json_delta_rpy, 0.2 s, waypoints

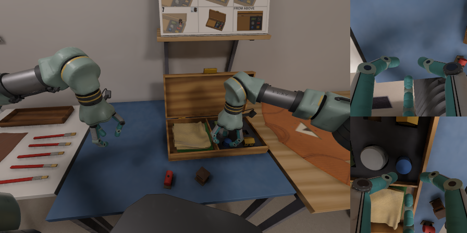R 533 -77 77, -3 -4 -100, -100 4 2, 48, tips 0 -32 147, 27 16 147, -28 16 147. L 363 330 161, 0 0 -100, 69 -73 0, 39, tips 0 28 146, 24 -14 146, -24 -14 147. Base. Head 15 40. Camera 108 23 526, 74 20 -65, 26 -97 0

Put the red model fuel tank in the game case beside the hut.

{"right": {"position": {"x": -51.4, "y": 46.3, "z": 3.8}, "rotation": {"roll": 1.9, "pitch": 0.3, "yaw": 17.0}, "thumb": {"thumb_x": 0.0, "thumb_y": -0.1, "thumb_z": 0.0}, "index": {"index_x": 0.2, "index_y": 0.2, "index_z": -0.1}, "middle": {"middle_x": -0.2, "middle_y": 0.2, "middle_z": -0.1}}, "left": {"position": {"x": 0.0, "y": 0.1, "z": -0.1}, "thumb": {"thumb_x": 0.0, "thumb_y": -0.5, "thumb_z": 0.0}, "index": {"index_x": 0.1, "index_y": -0.1, "index_z": -0.1}, "middle": {"middle_x": 0.1, "middle_y": 0.0, "middle_z": 0.0}}, "base": {"forward": 0.0, "left": 0.1, "turn_left": 0.0}}
